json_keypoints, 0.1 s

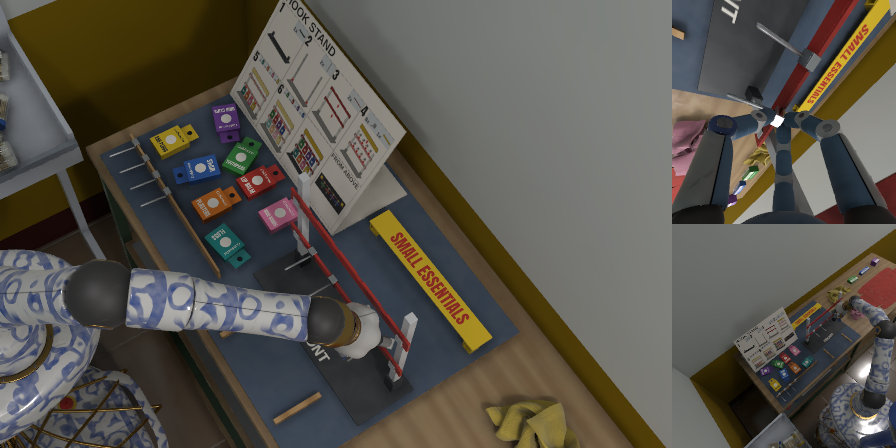R 605 -348 184, 49 0 -87, 87 2 49, 8, tips 0 -20 147, 7 4 146, -7 4 146. Base. Camera 158 -778 1674, 30 38 -87, 84 -54 5
{"arm": {"points": [546.7, -348.0, 289.1, 592.9, -348.1, 177.5, 617.3, -347.5, 191.0], "thumb": [0.0, -20.2, 146.6], "index": [7.3, 3.6, 146.2], "middle": [-6.6, 3.5, 145.9]}, "base": [0.0, 0.0, 0.000]}

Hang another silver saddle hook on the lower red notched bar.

{"arm": {"points": [549.7, -347.7, 287.0, 599.9, -348.1, 177.6, 617.3, -347.6, 187.4], "thumb": [0.0, -15.4, 144.7], "index": [5.4, 0.7, 144.9], "middle": [-4.3, -0.9, 143.9]}, "base": [0.0, -0.1, 0.000]}
